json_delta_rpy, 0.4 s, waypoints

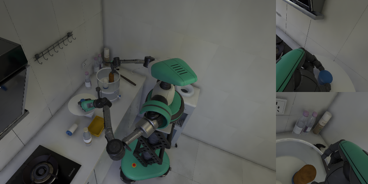R 509 -288 298, 10 -3 -99, 45 -89 7, 38, tips 15 11 124, 15 83 125, 6 43 74, -10 41 66, -21 39 59. L 543 167 345, 63 -52 -58, -63 -77 -1, 17, tips 15 -24 124, 15 -69 126, 6 -45 63, -10 -43 56, -22 -42 51. Base. Camera 19 872 1366, 13 -68 -73, -95 -29 11

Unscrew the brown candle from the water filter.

{"right": {"position": {"x": 5.3, "y": -0.8, "z": -23.5}, "rotation": {"roll": 1.5, "pitch": 4.7, "yaw": -26.9}, "thumb": {"thumb_x": 0.0, "thumb_y": -0.3, "thumb_z": 0.0}, "index": {"index_x": 0.0, "index_y": 0.2, "index_z": 0.0}, "middle": {"middle_x": -0.6, "middle_y": 0.0, "middle_z": 0.2}, "ring": {"ring_x": -0.1, "ring_y": -0.3, "ring_z": 0.1}, "little": {"little_x": 0.4, "little_y": -0.1, "little_z": -0.5}}, "left": {"position": {"x": 0.2, "y": 0.2, "z": 0.4}, "grip": 0.02, "thumb": {"thumb_x": 2.2, "thumb_y": -17.3, "thumb_z": -4.1}, "index": {"index_x": 1.7, "index_y": 17.3, "index_z": -5.3}, "middle": {"middle_x": 0.0, "middle_y": -0.1, "middle_z": 0.0}, "ring": {"ring_x": -0.1, "ring_y": -0.3, "ring_z": -0.2}, "little": {"little_x": 0.8, "little_y": 1.1, "little_z": 1.2}}, "base": {"forward": -0.2, "left": 0.1, "turn_left": 0.0}}
